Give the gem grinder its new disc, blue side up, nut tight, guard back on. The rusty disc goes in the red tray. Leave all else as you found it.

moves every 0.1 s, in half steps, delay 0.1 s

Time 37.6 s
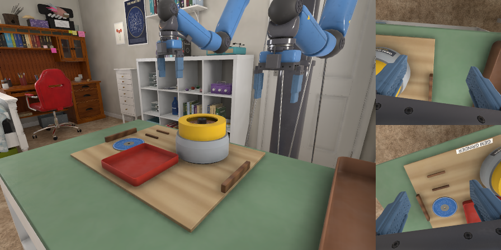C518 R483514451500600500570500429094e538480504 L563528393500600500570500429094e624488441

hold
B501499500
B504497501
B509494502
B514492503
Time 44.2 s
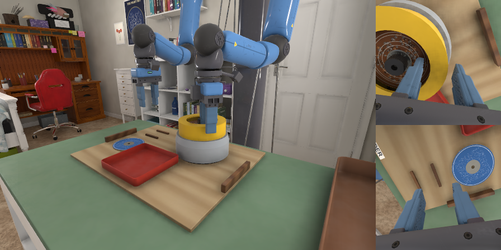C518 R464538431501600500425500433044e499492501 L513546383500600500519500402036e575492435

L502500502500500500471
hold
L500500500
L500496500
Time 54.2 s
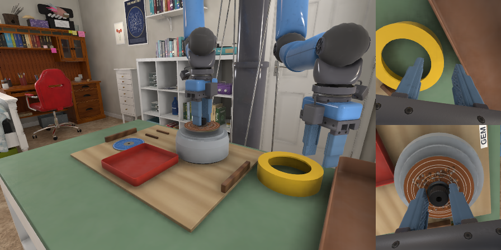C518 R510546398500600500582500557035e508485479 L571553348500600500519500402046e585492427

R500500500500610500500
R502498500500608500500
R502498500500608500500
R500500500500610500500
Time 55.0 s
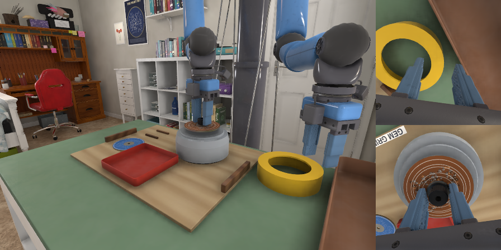C518 R510546398500600500548500412035e508485478 L571553348500600500519500402046e585492427

R500498502500610500500
R500498502500608500500
R500500500500602500500
R500500500500564500500
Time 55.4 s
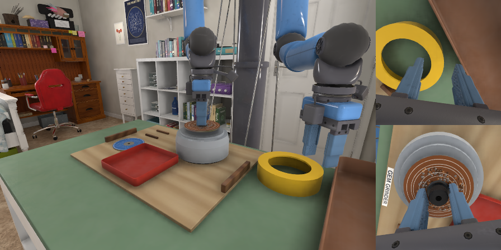C518 R510546399500600500468500405035e508485478 L571553348500600500519500402046e585492427

hold
hold
R500500500500500500465
hold
hold
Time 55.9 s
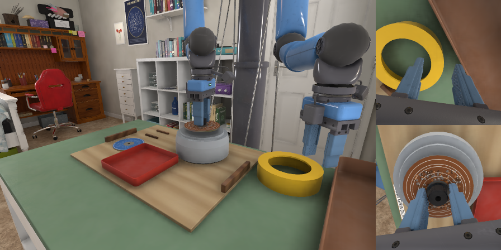C518 R510546398500600500451500413035e508485478 L571553348500600500519500402046e585492427

hold
hold
hold
R500500500500492500500
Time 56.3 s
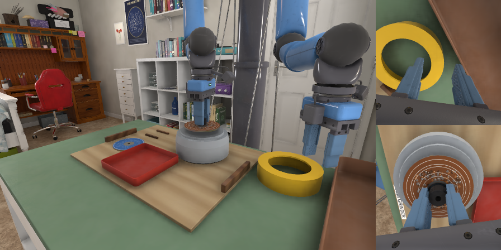C518 R510546398500600500451500413026e508485478 L571553348500600500519500402046e585492427

R500500500500452500500
R500500500500412500500
R500500500500394500500
R500500500500392500500
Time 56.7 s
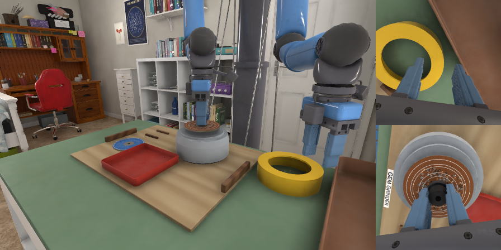C518 R510546398500600500494500400026e508485478 L571553348500600500519500402046e585492427

R500500500500392500500
R500500502500390500500
R500500502500390500500
R500500502500390500500
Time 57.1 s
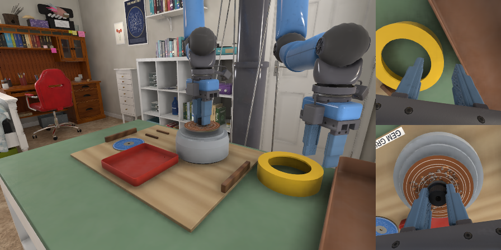C518 R510546398500600500577500437026e508485478 L571553348500600500519500402046e585492427

R500500502500392500500
R500500502500392500500
R500500502500390500500
R500500502502390500500
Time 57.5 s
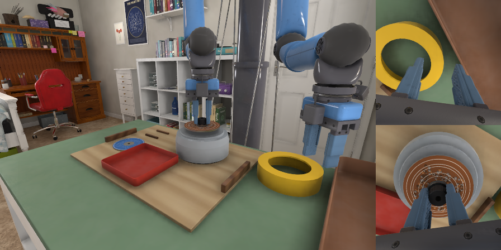C518 R510546398500600500600500504026e508485479 L571553348500600500519500402046e585492427

R500500502502390500500
R498500502500390500500
R498500502500392500500
R498500502500392500500
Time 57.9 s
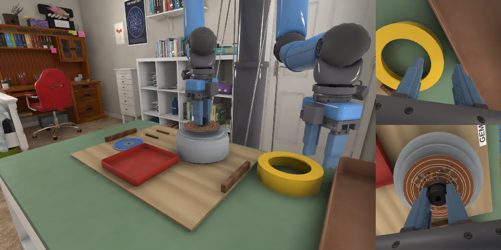C518 R510546398500600500555500583026e508485479 L571553348500600500519500402046e585492427

R498500502500390500500
R498500502500390500500
R498500502500390500500
R498500502500392500500
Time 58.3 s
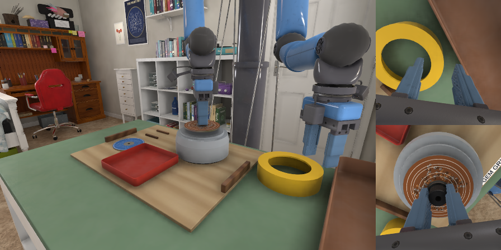C518 R510546398500600500485500599026e508485479 L571553348500600500519500402046e585492427

R498500500500392500500
R498500500500390502500
R498500500500390502500
R498500500500398500500
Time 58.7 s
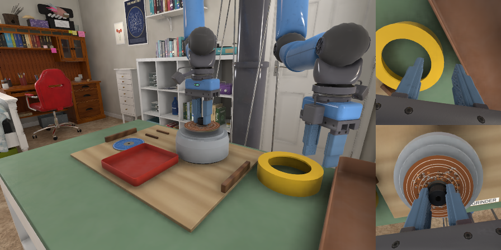C518 R510545398500600500411500546026e508485478 L571553348500600500519500402046e585492427

R498500500500438500500
R498500500500478500500
hold
hold
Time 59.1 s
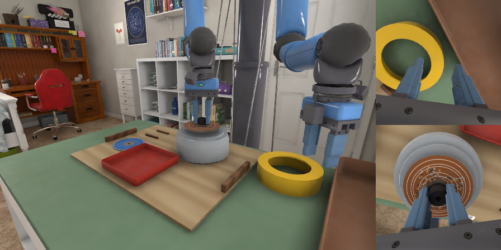C518 R510545398500600500402500520026e508485479 L571553348500600500519500402046e585492427

R498500500500500502510
R498500500500500502509
hold
hold
R500498500500508500500
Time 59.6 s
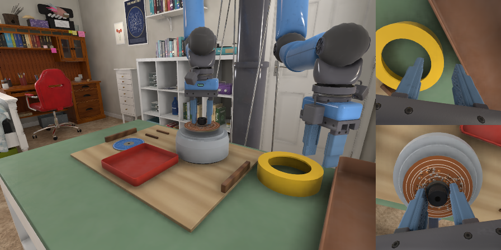C518 R510546398500600500402500520035e508485479 L571553348500600500519500402046e585492427

R502498500500548500500
R502498500500588500500
R500500500500604500500
R500500500500608500500
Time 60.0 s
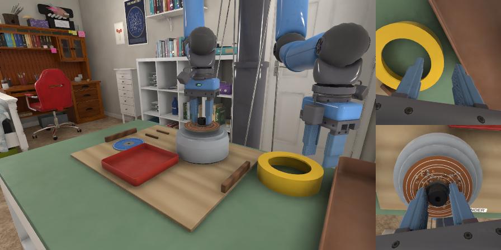C518 R510545398500600500420500560035e508485478 L571553348500600500519500402046e585492427

R500500500500610500500
R500500500500610500500
R500500500500610500500
R500498500500610500500
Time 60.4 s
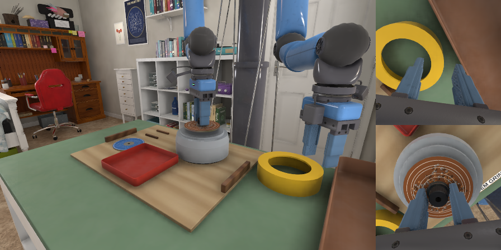C518 R510546398500600500492500600035e508485478 L571553348500600500519500402046e585492427

R500498500500608500500
R500500500500608500500
R500500502500610500500
R500500502500610500500
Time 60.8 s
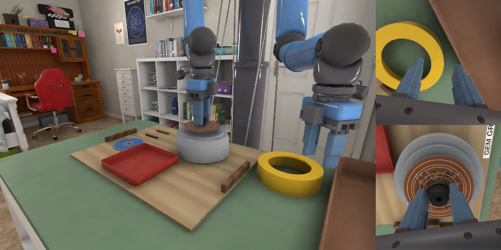C518 R510545398500600500569500573035e508485478 L571553348500600500519500402046e585492427

R500500500500608500500
R500500500500608500500
R500498500500608500500
R502498500500610500500
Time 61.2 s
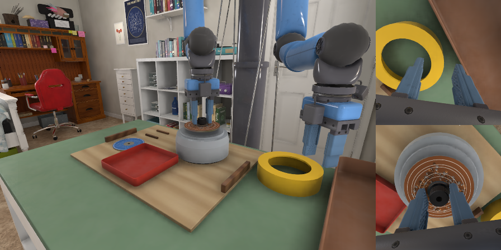C518 R510545398500600500600500498035e508485478 L571553348500600500519500402046e585492427

R500500500500610500500
R500500500500608500500
R500500500500608500500
R500500500500610500500
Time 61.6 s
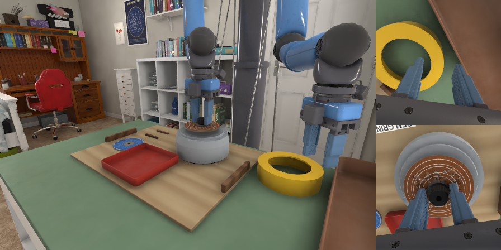C518 R510545398500600500573500432035e508485478 L571553348500600500519500402046e585492427

R500500500500610500500
R500498502500610500500
R500498502500610500500
R500500500500602500500
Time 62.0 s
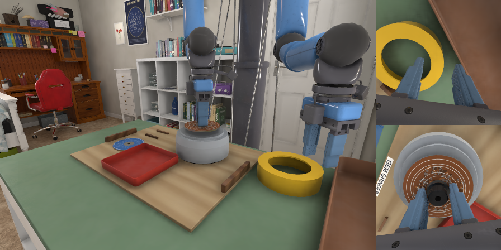C518 R510545398500600500487500401035e508485478 L571553348500600500519500402046e585492427

R500500500500562500500
hold
hold
R500500500500500500465
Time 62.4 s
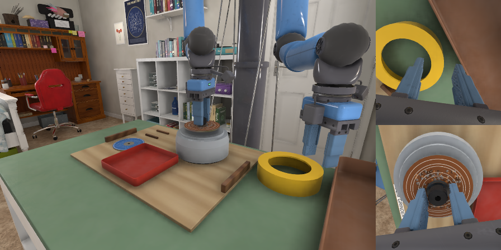C518 R510545398500600500451500413035e508485478 L571553348500600500519500402046e585492427

hold
hold
hold
hold
hold
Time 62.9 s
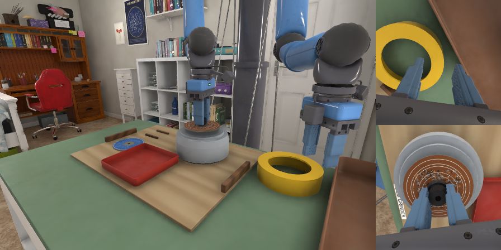C518 R510546398500600500451501413026e508485478 L571553348500600500519500402046e585492427

R500498500500492502500
R500498500500454502500
R500498500500412500500
R500498500500394500500
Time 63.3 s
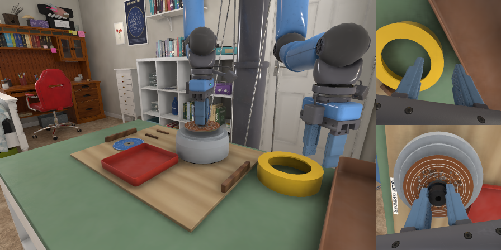C518 R510545398500600500484500401026e508485478 L571553348500600500519500402046e585492427

R500498500500392500500
R500498500500392498500
R500498502500390498500
R500498502500390500500
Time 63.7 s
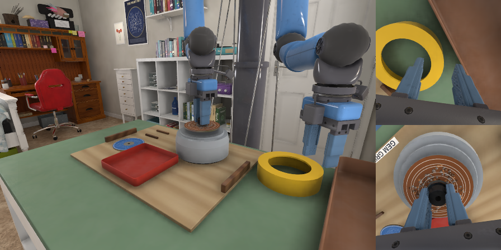C518 R510545398500600500554500416026e508485478 L571553348500600500519500402046e585492427

R500498502500390500500
R500500502500390500500
R500498502500392500500
R500498502500392500500
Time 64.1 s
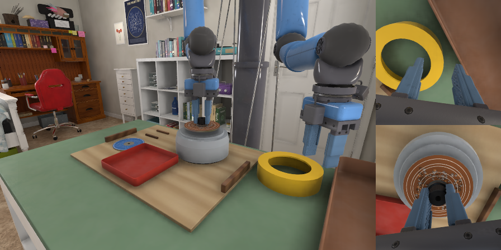C518 R510545398500600500600500494025e508485478 L571553348500600500519500402046e585492427

R500498502500390500500
R500498502500390500500
R498498502500390500500
R498498502500392500500
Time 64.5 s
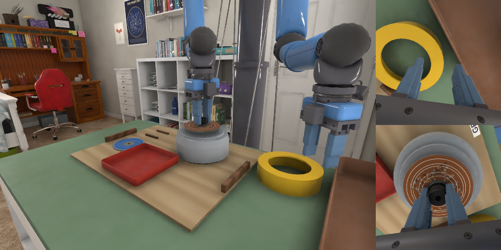C518 R510545398500600500571500570025e508485478 L571553348500600500519500402046e585492427

R498498502500392500500
R498498502500390500500
R498500502500390500500
R498500502500392500500
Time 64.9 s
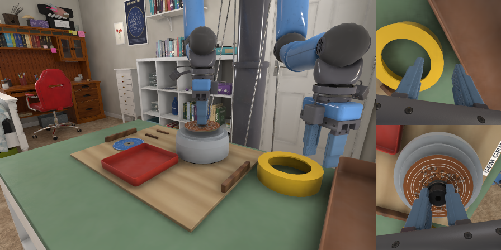C518 R510545398500600500506500600025e508485478 L571553348500600500519500402046e585492427

R498500502500392500500
R498500500500390500500
R498498500500390500500
R498498500500390500500
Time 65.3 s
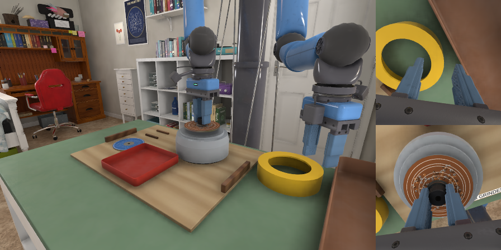C518 R510545399500600500423500564025e508485479 L571553348500600500519500402046e585492427

R498498500500398500500
R498500500500438500500
R498500500500478500500
hold
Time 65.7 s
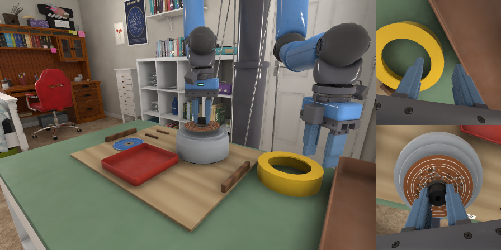C518 R510545399500600500402500520025e508485479 L571553348500600500519500402046e585492427

hold
R498500500500500500510
hold
hold
hold
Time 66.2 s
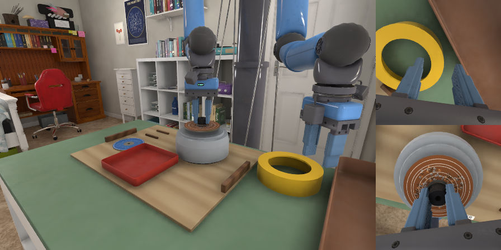C518 R510545399500600500402500519035e508485479 L571553348500600500519500402046e585492427

R500498500500508500500
R500498500500548500500
R502500500500588500500
R502500500500606500500
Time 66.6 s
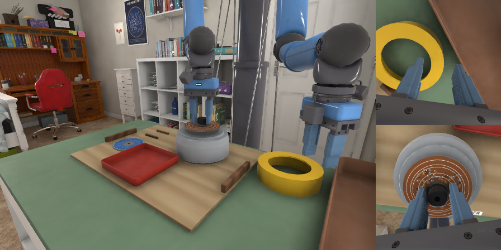C518 R510545398500600500415500552035e508485479 L571553348500600500519500402046e585492427

R500500500500608500500
R500500500500608500500
R500500500500610500500
R500498502500610500500
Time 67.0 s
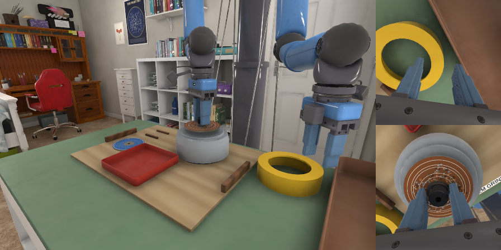C518 R510545398500600500471500596035e508485479 L571553348500600500519500402046e585492427

R500498502500610500500
R500500500500608500500
R500500500500608500500
R500500500500610500500
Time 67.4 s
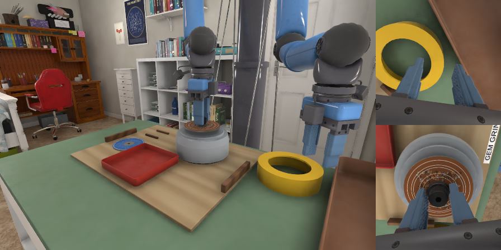C518 R510545398500600500552501586035e508485479 L571553348500600500519500402046e585492427

R500500500500610500500
R500498500500608498500
R500498500500608498500
R500500500500610500500
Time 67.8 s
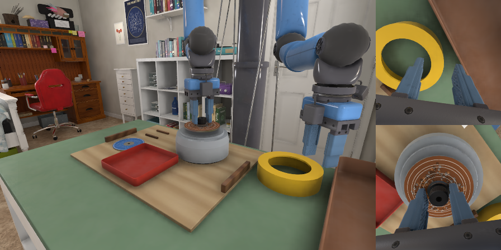C518 R510545398500600500600500509035e508485478 L571553348500600500519500402046e585492427

R500500500500610500500
R502500500500608500500
R500500500500608500500
R500500500500610500500
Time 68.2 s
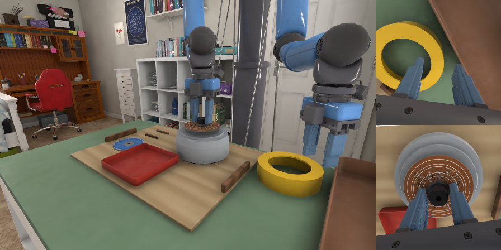C518 R510545398500600500580500440035e508485478 L571553348500600500519500402046e585492427

R500498502500610500500
R500498502500608500500
R500500500500608500500
R500500500500610500500
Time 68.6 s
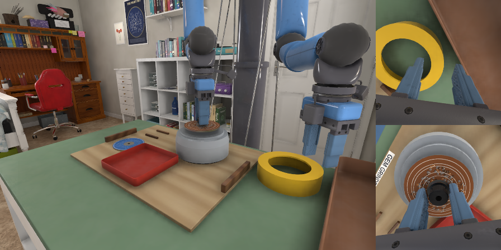C518 R510545398500600500509500400035e508485478 L571553348500600500519500402046e585492427

R500500500500602500500
R500500500500562500500
R500498500500522500500
hold
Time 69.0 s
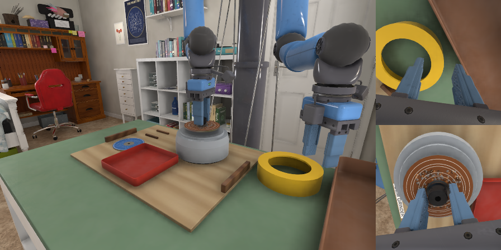C518 R510545398500600500451500413035e508485478 L571553348500600500519500402046e585492427

R500500500500500500465
hold
hold
hold
hold
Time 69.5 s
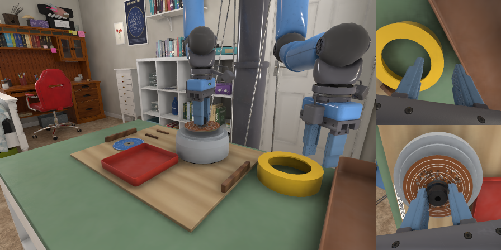C518 R510545398500600501451501413027e508485478 L571553348500600500519500402046e585492427

hold
R500498500498492500500
R500498500498452500500
R500498500500412500500
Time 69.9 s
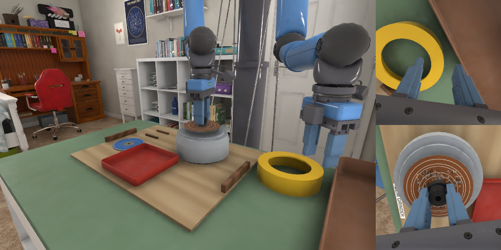C518 R510545398500600500465500406027e508485478 L571553348500600500519500402046e585492427

R500498500500396500500
R500498500500392500500
R500498500500390500500
R500498500500390500500
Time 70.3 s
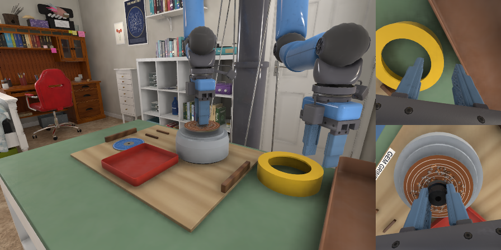C518 R510545398500600500545500411027e508485478 L571553348500600500519500402046e585492427

R500498502500390500500
R500498502500390500500
R500498502500392500500
R500498502500392500500
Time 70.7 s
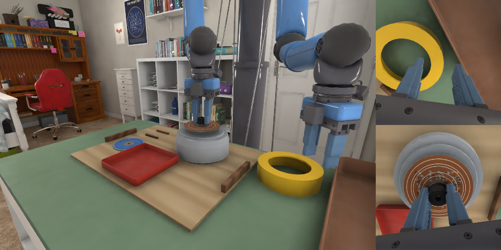C518 R510545398500600500596500473027e508485478 L571553348500600500519500402046e585492427

R500498502500390500500
R500498502500390500500
R500498502500390500500
R498498502500390500500
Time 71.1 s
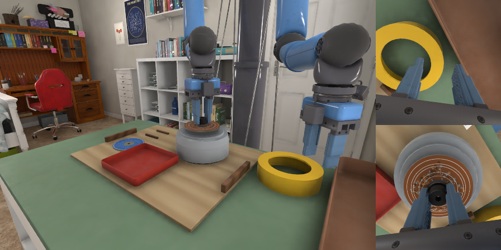C518 R510545398500600500584500554027e508485478 L571553348500600500519500402046e585492427

R498498502500392500500
R498498502500392500500
R498498502500390500500
R498498502500390500500
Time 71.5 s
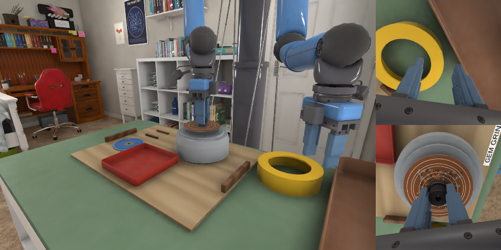C518 R510545398500600500527500596027e508485479 L571553348500600500519500402046e585492427

R498498502500392500500
R498498502500390500500
R498498500500390500500
R498498500500392500500
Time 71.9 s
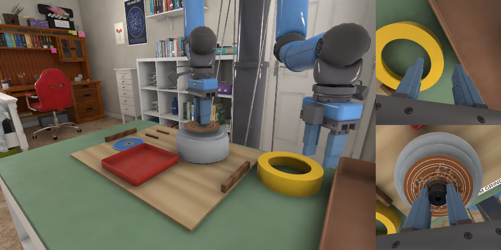C518 R510545398500600500438500578027e508485479 L571553348500600500519500402046e585492427

R498498500500392500500
R498498500500398500500
R498498500500436500500
R498498500500478502500
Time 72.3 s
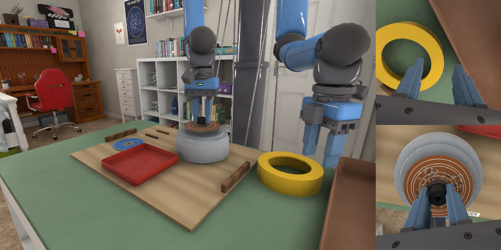C518 R510545399500600500402500521027e508485479 L571553348500600500519500402046e585492427

hold
hold
R498498500500500500510
R498498500500500500508
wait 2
